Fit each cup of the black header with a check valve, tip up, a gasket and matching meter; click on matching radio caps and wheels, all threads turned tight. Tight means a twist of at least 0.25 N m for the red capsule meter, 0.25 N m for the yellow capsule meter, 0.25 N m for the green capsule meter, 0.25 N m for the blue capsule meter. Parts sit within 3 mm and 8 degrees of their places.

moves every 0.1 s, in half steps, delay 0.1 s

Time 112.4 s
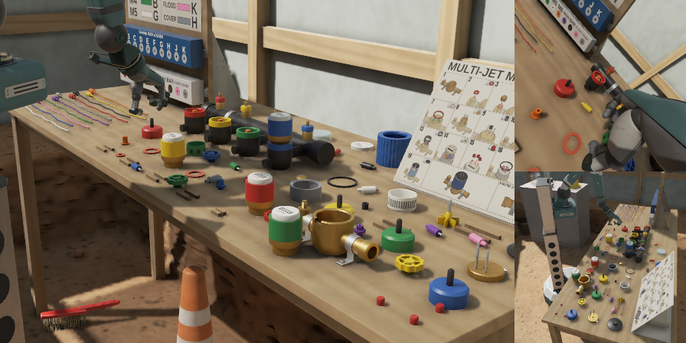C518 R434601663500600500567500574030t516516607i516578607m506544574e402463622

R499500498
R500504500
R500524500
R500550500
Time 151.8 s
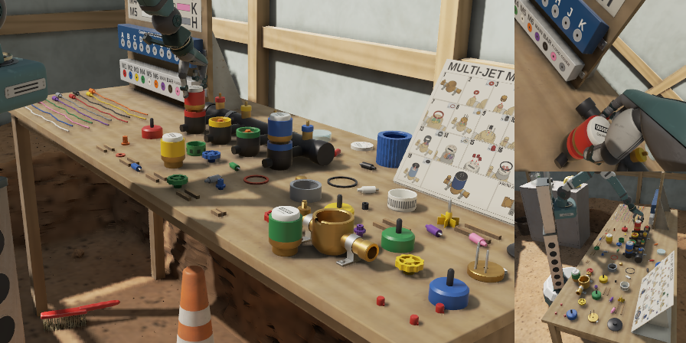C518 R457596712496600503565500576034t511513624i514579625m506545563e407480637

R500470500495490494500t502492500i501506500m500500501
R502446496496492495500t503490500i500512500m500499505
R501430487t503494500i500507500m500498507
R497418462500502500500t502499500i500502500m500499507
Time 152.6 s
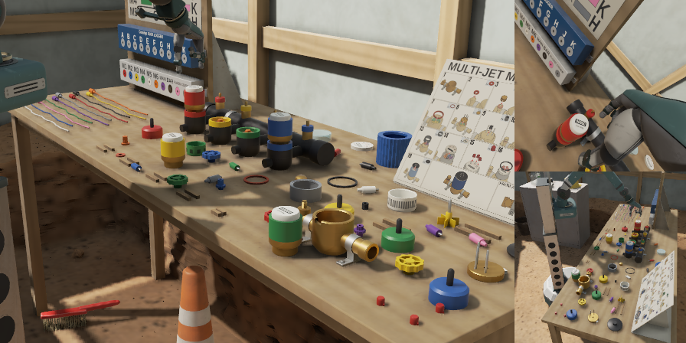C518 R456577700500600501564499577047t515504624i515589626m506543573e400464625

R493540384498516501500t500501500m500500501
R491544385498516501500
R493544384498516501500
R493544384498518501500
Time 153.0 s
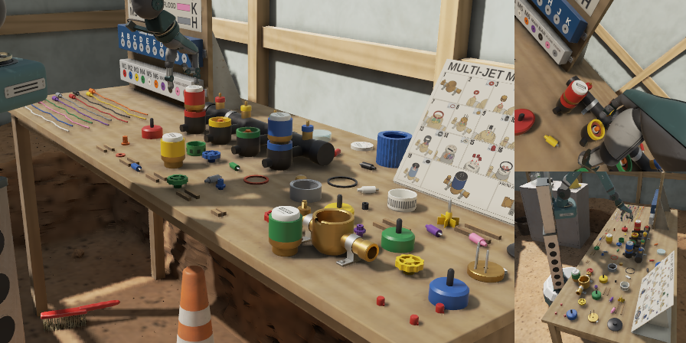C518 R454584676500600501571499570046t515505624i515589626m506543574e400460617

R493542384500520500500
R494542383500520500500
R495540388498520501500
R496536402498518501500
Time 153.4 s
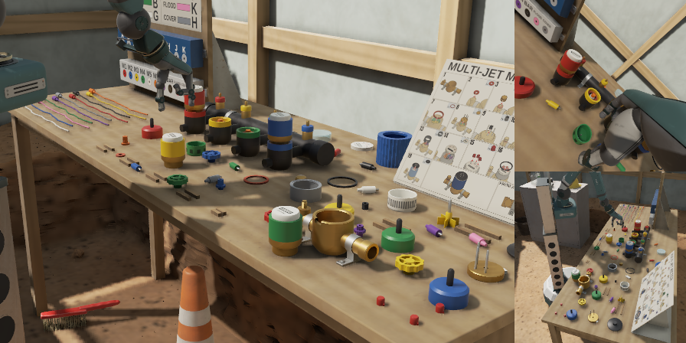C518 R452593653500600502580499560046t515505624i515589626m506543574e404459611

R495528422498516501500
R497520445500512500500
R500512463500508500500
hold
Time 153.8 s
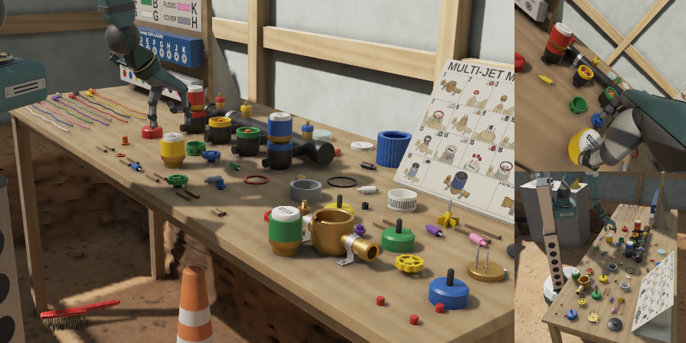C518 R450599637499600501587500550046t515505624i515589626m506543574e409461608

hold
R502500499
hold
R502504499
R504518499497498500500
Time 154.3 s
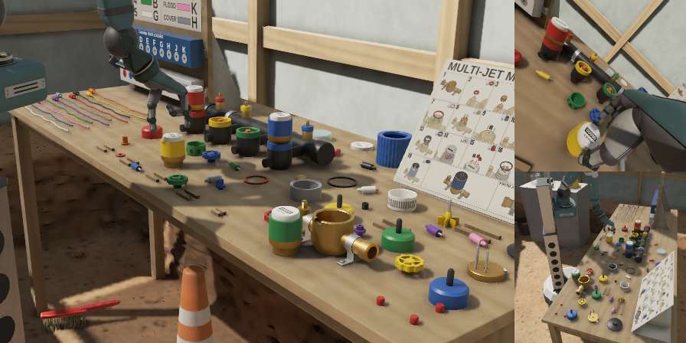C518 R450600635499600501587500548046t515505624i515589626m506543574e410461607

R506532498
R506538498
R503536498
R502526499
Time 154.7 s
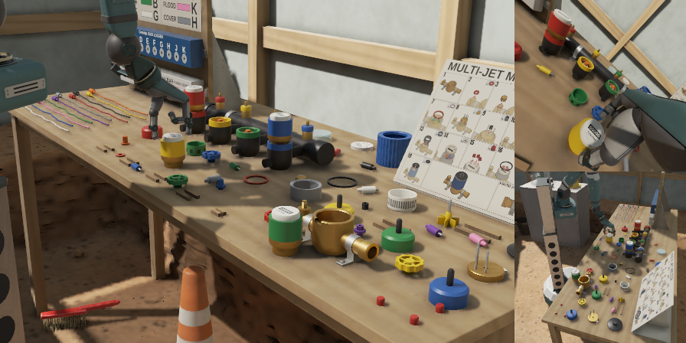C518 R451605634499600500587501549046t515505624i515589626m506543574e415466609

R500516500
hold
hold
hold
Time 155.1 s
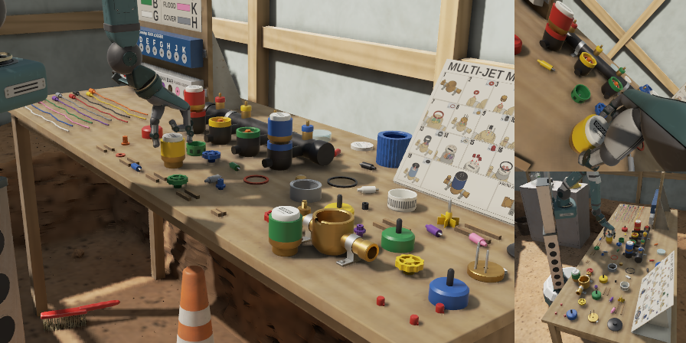C518 R452609634500600500587500549046t515505624i515589626m506543574e418469611

Rt500505500i500496500
hold
Ri500496500
Rt500504500i500496500
Rt500504500i500496500
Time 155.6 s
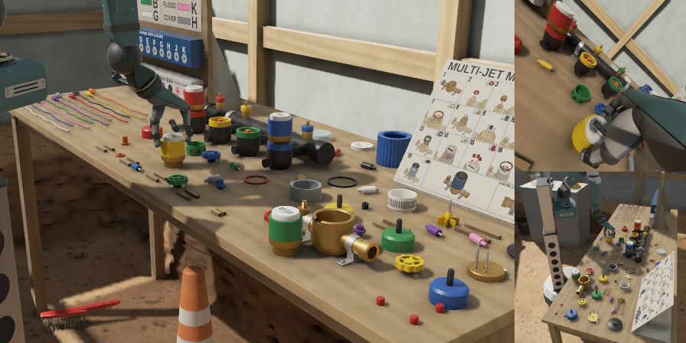C518 R452609634500600500587500549040t515509624i515585626m506543574e418469611

Rt500504500i500496500
Rt500499500i500495500
Rt501500500i500499500
Rt501508499i501492499m500500499
Rt501517498i502485498m500500497
R500498500t501521497i502481497
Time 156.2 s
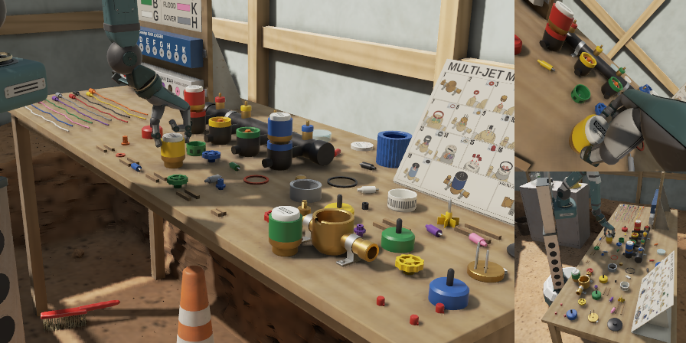C518 R452609634500600500587500549035t515512624i515580625m506543574e418469611

R500486500m500500497
R500470500t501521497i502479496m500500497
R500446500500500497500m500500497
R501424502m500500497
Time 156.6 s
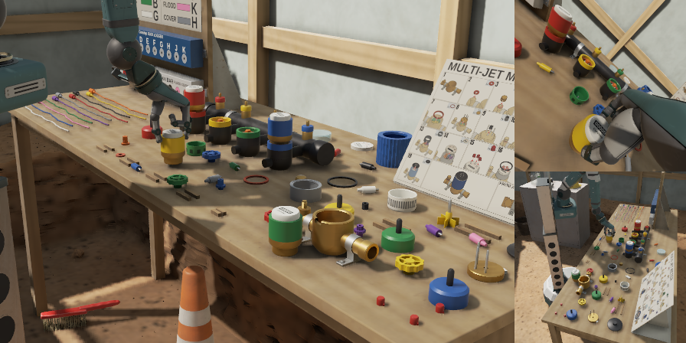C518 R452605634500600500587500549033t515513624i515579625m506543570e416467610

R504402509500498500500m500500497
R512396523500496500500
R525410551500492500500m500500497
R538438576500488500500
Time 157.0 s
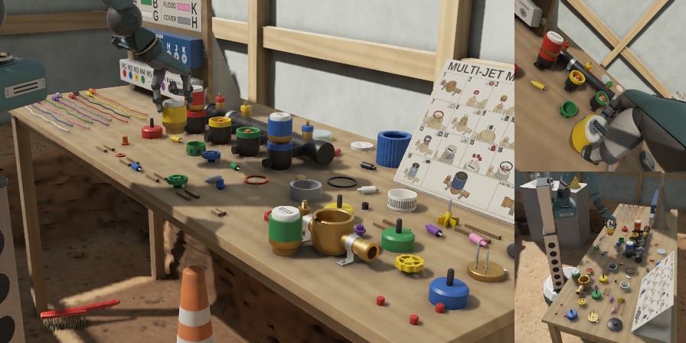C518 R453586637501600500586499551033t515513624i515579625m506543566e401455602

R548472596498486501500
R551498604500486500500m500501498
R550512607500488500500
R549516605502488499500
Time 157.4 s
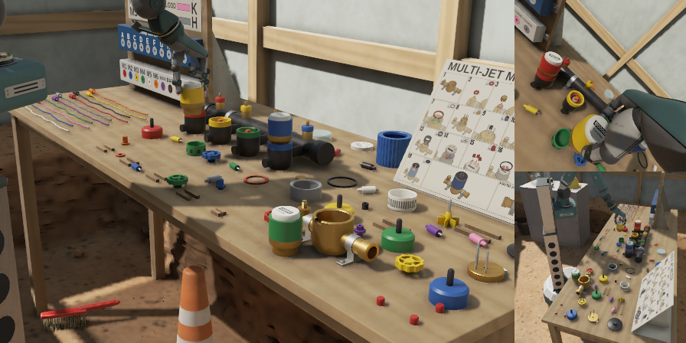C518 R463582657500600499581500559034t515513624i515579625m506544564e400455606

R547518606502490499500
R547520602502490499500
R541522587502492499500
R531524567502494499500
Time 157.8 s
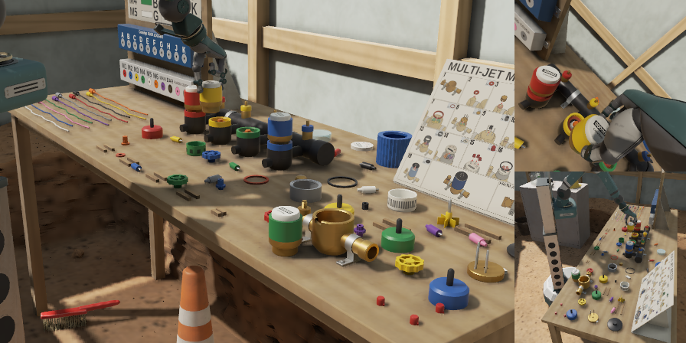C518 R473586677500600499576500565034t515513624i515579625m506544563e409465617

R520522542
R509518523
R501510509
hold
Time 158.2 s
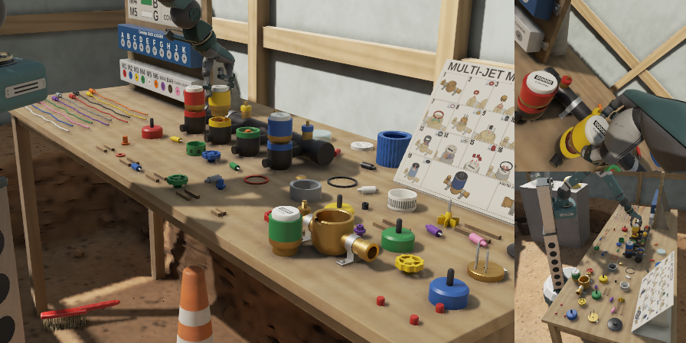C518 R477590685500600500575500566034t515513624i515579625m506544563e413472623

hold
R500498500
R500502500
R502512499
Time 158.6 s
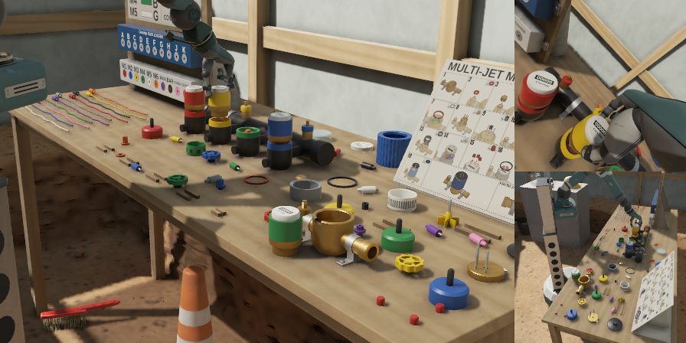C518 R477590685500600500575500566034t515513624i515579625m506544563e413473624

R500518497
R502518499
R500512500
hold
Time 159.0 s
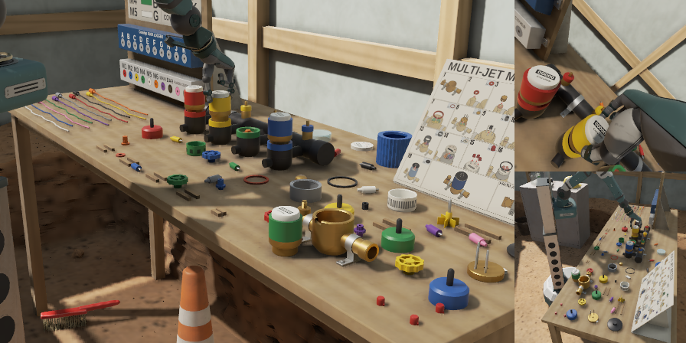C518 R477594685500600500575500566034t515513624i515579625m506544563e414475625

hold
R500504500t501514498i501487498
R497502500t500503500i500497500
R490500493t500498500i500502500
R484498482t500496500i500503500
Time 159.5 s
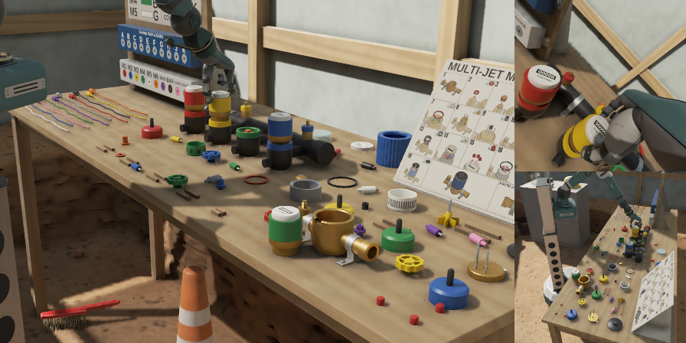C518 R477594685500600500575500566035t515513624i515581625m506544563e415475625

R492498469500504500500t500493500i500504500m500500501
R503498456500506500500t500493500i500502500m500499505
R501498450500508500500m500500506
R496498454500506500500t500498500i500495501m500500506
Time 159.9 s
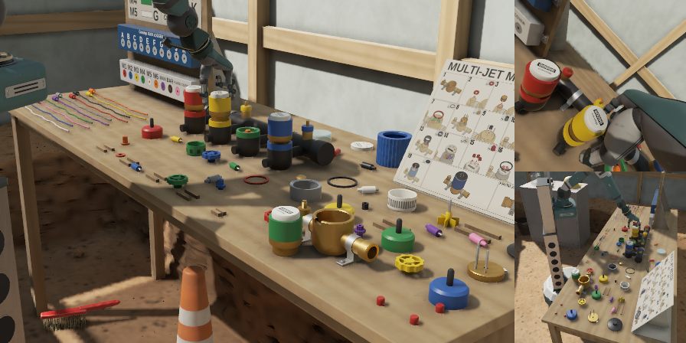C518 R476594680500600500576499565046t515507624i515593625m506544565e414473623

R517498490i501494501m500500506
R548500532i501493501m500499505
R568502557
R561502557i500500499m500500502
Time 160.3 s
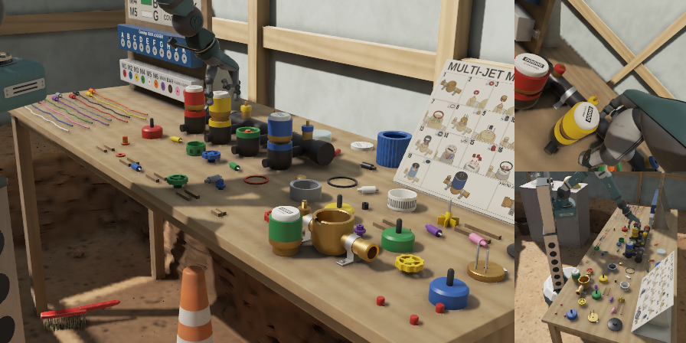C518 R482594680500600500578500563045t515505624i515587626m506543573e416474622

R521498532500498500500i500501500
R477498509502496499500i500502500
R456498507502494499500t506504501
R454498518500492500500t508504501
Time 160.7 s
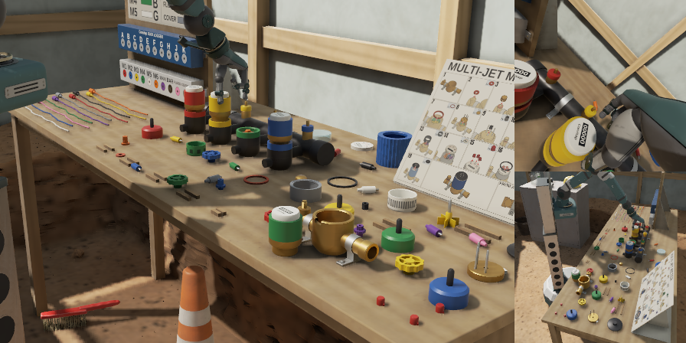C518 R484594685500600500577500564048t509503624i515588625m506543574e418478625

R465500533500492500500t509506501
R477500544500492500500t509508501
R496500550500494500500t507510501
R504500544500496500500t503511501
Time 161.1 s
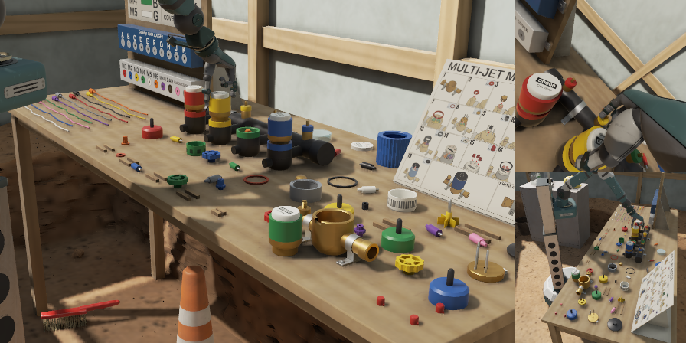C518 R477594692500600499572500569051t518500624i515588625m506543574e415477627

R481500508502498499500t500512501
R452500468502498499500t496510500
R433498442t496505500
R438498441t496497500
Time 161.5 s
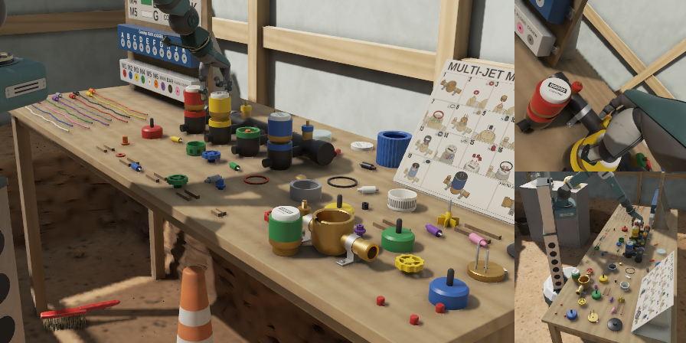C518 R472594691501600500571499570040t519511625i515588625m506543574e413476628

R478502466500502500500t497494500
R521502492498504501500
R545502494498508501500
R549502479498510501500i498498500
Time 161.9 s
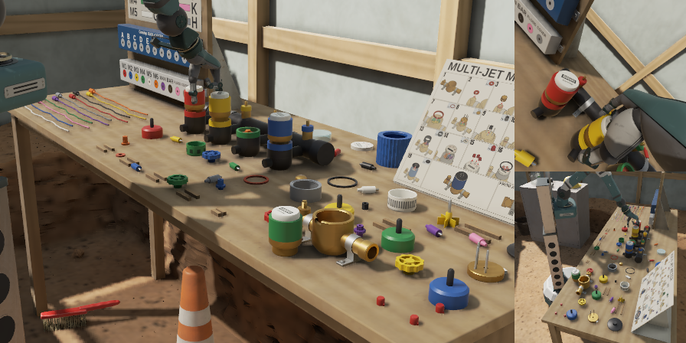C518 R469594686501600500572499569045t516507625i517590625m506543574e411472625

R537502463500510500500
R525500452500510500500i497494500
R507500448500508500500
R499502454498506501500i499490501
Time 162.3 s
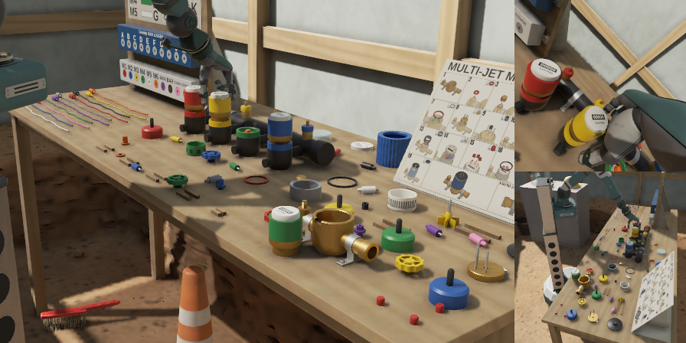C518 R476594679501600500577499564048t515506625i514594625m506543574e414473623

R520500490498504501500i501490501
R549500531i502491501
R568502557500500500500i502497500
R561502557i501503500
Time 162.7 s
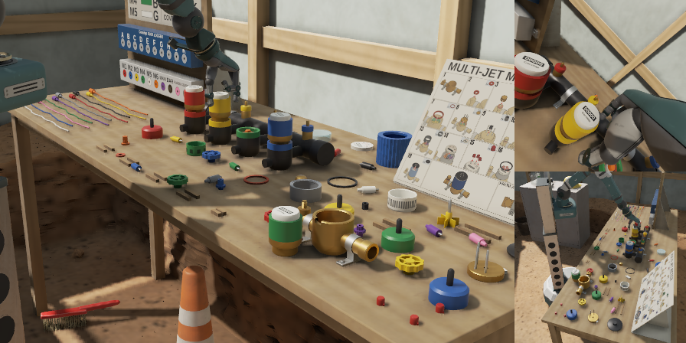C518 R482594680500600500578500563043t515506625i514584626m506543574e416474622

R521498532500498500500i501505500
R478498511502496499500i500504500
R457498509502494499500
R454500518502492499500t508503501
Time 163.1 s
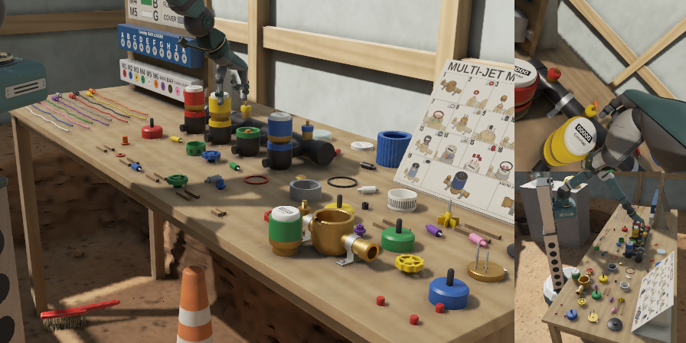C518 R484595685500600500577500564048t509503624i515588626m506543574e418479625

R465500533500492500500t510505501
R478500545500492500500t509507501
R492500560500492500500t507510500
R502498565500492500500t503511500
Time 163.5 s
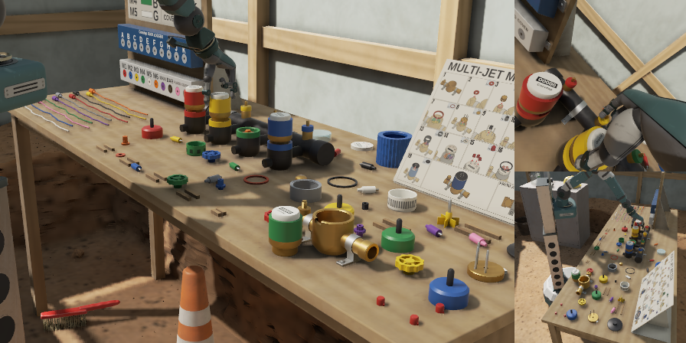C518 R477595692500600500572500569051t518499624i515588626m506543574e415478628

R504500546t500511500
R501500519t498504500
Rt496498500
R498498501502500499500t496496500
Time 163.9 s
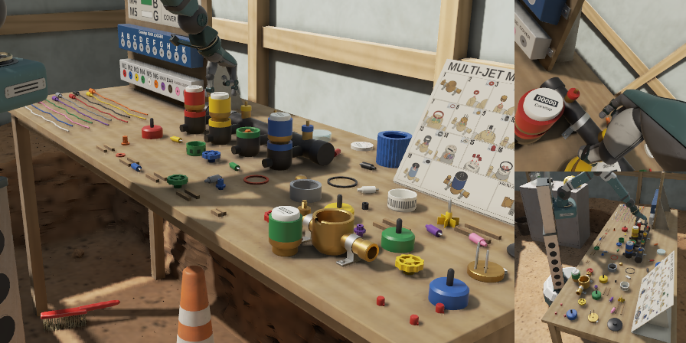C518 R478595700500600499570500571041t519510624i515588626m506543574e415481631

Rt497496500
hold
R495500494
R475500466500502500500
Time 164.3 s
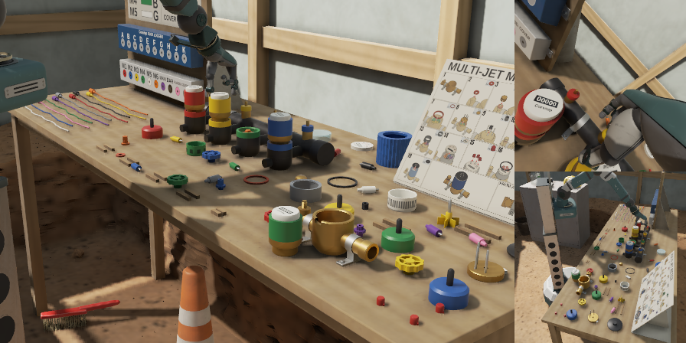C518 R478595700500600500570500571045t516506624i515588626m506543574e415481631

R453500438
R437498427
R441498436
R481500464498502501500
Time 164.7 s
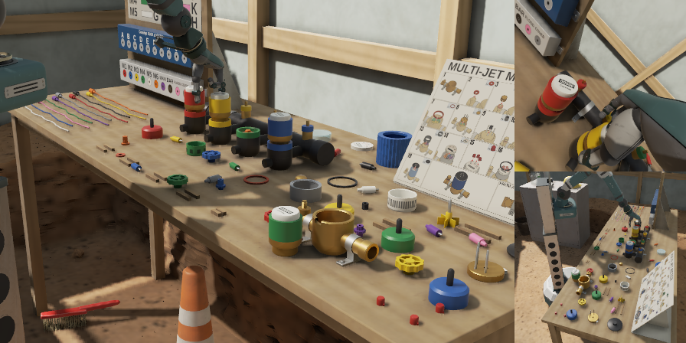C518 R468594688501600500571499570045t515506624i515588626m506543574e412474627

R523502491498504501500
R547502493498508501500
R549502479500510500500
R537502463500510500500i498497500
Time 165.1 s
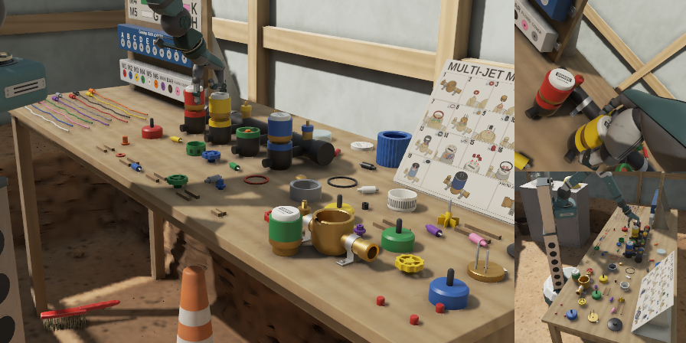C518 R472595685501600500573500568047t515506624i517591625m506543574e412473625

R525502452500510500500i498495500
R508500450498508501500i498492500
R499500454498508501500i499490500
R519500489i500490501
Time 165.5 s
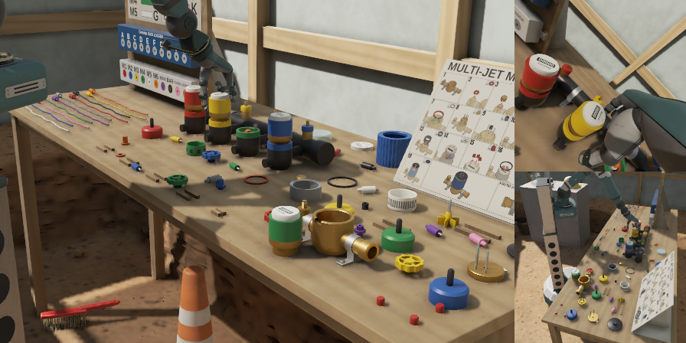C518 R476595677500600500577500564048t515506624i513593624m506543574e414472622

R549500531i501491501
R568502557500500500500i501497501
R562502559500498500500i501503500
R522500534
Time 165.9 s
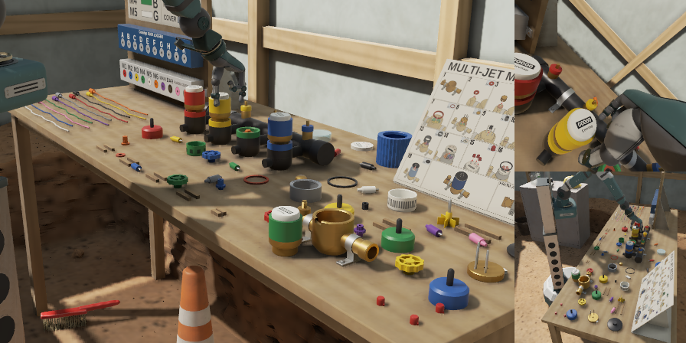C518 R485595683500600500578500563043t515505624i514584626m506543574e418477623

R478498511502496499500
R456498507502494499500i500502500
R454498518502492499500t508504501
R465500533500492500500t510505501
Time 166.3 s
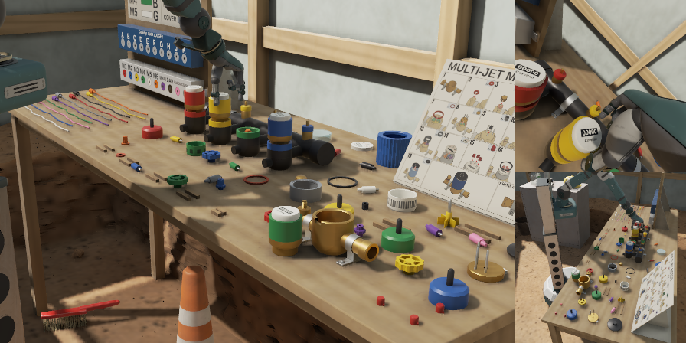C518 R482595686500600500575500566049t509501623i515588625m506543574e417478625

R478500545500492500500t510507501
R496500550500494500500t507510501
R504500544502496499500t503511501
R481500508t499511501
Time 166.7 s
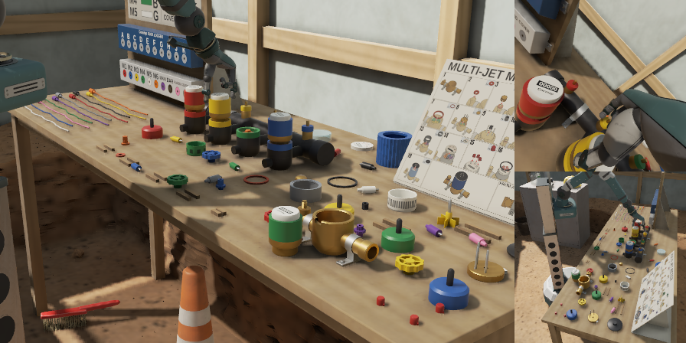C518 R478595693500600499572500569051t520500624i515588625m506543574e415479629

R451500469500498500500t496510501
R432498443t496504500
R439498443t496497500
R479500468500502500500t497495499
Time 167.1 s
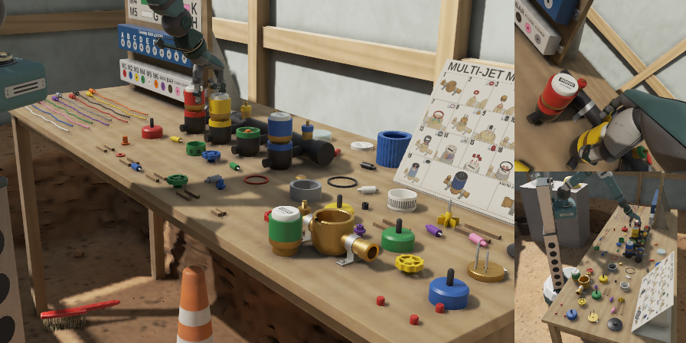C518 R468595688501600500571500570040t518511625i515588625m506543574e412475627

R521502492500504500500t498495500
R544502493498508501500
R549502479498510501500i499498500
R539502462500510500500
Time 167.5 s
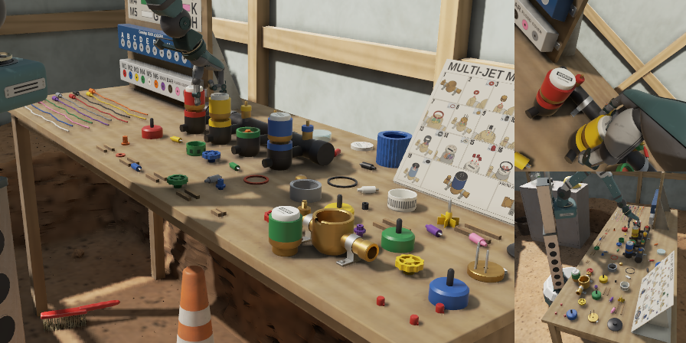C518 R472595685500600500573500568047t515506625i516592625m506543574e412473626

R525502452500510500500i499494500
R507500448500508500500i499492501
R499500454498506501500i499490501
R519500489498504501500i500489501
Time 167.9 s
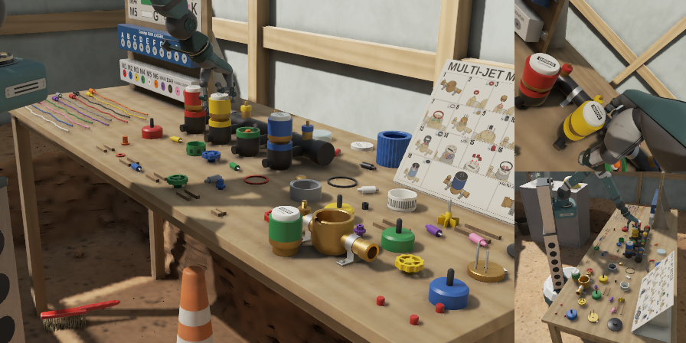C518 R476595676501600500577499564048t515506625i514594625m506543574e415473622

R549500531i501490501
R568502557500500500500i501496500
R561502557i501503500
R519500533502498499500i501505500
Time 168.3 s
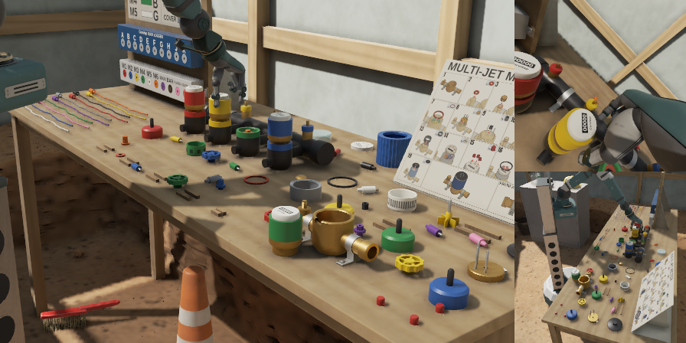C518 R485596683500600500578500563043t515505625i515583626m506543574e418477623

R478498511502496499500t501502500
R457498509502494499500t506504500i500502500
R455500520500492500500t509504500
R465500533500492500500
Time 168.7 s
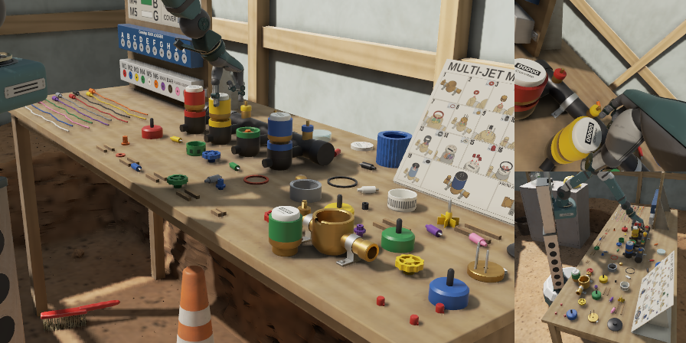C518 R482596686500600500576500565050t509501624i515588626m506543574e418478625

R478498545500492500500t509508501
R493498559502492499500t506510501
R502500565502492499500t503511501
R504500546t499511500
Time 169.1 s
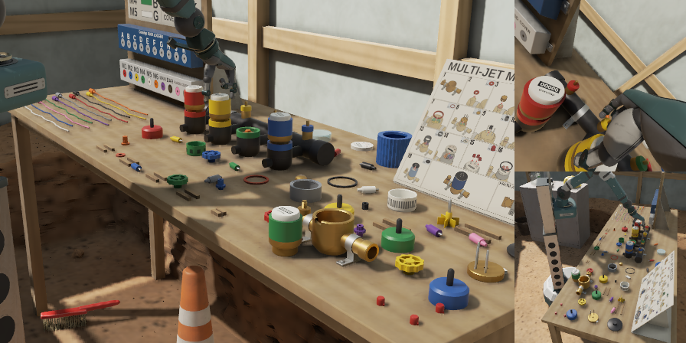C518 R478596696501600500571500570048t520503624i515588626m506543574e415479629

Rt497505500
Rt496498500
R497498500500500500500t496495500
hold
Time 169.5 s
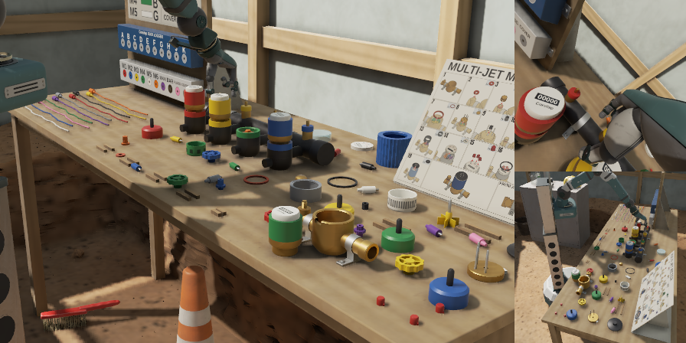C518 R478596700501600500570499571042t517509625i515588626m506543574e415482632

hold
R475500469
R451500436500502500500t500499500
R437498423
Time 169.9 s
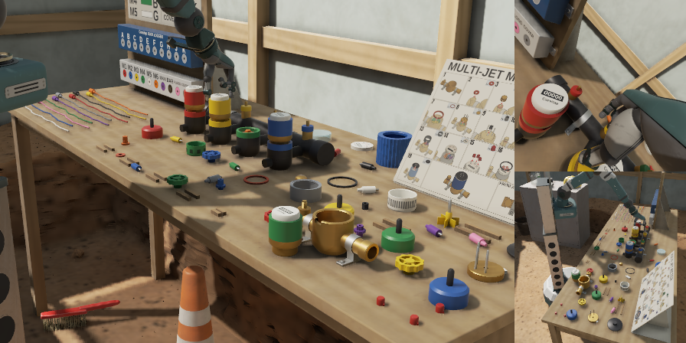C518 R475596696500600500571500571045t515506624i515588626m506543574e415480631

R443500435
R480502465498502501500
R523502491498504501500
R544502493498508501500
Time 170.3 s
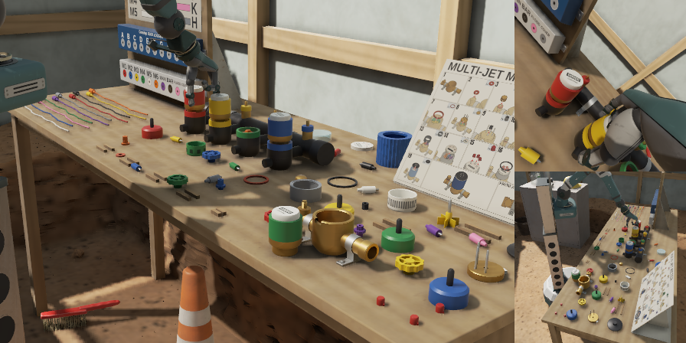C518 R467596686501600500571499570046t515505624i517589626m506543574e411472626

R549500479500510500500
R542500462500510500500
R530500449500510500500i497496500
R513500436500512500500i497493500
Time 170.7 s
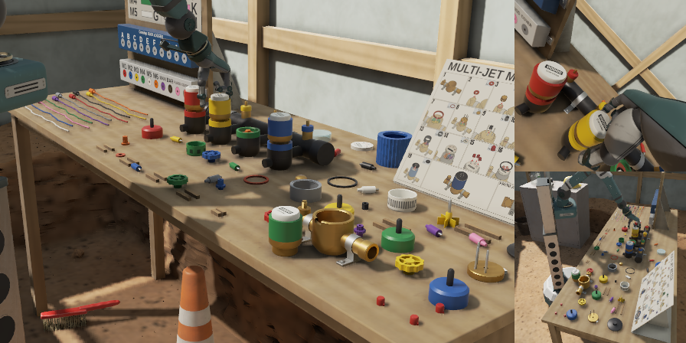C518 R475596682501600500575499566049t515505624i517594625m506543574e414474624

R505500435498510501500i498491500
R516500478i499490500
R532502531500498500500i500496500
R528504552495486496500i501501500
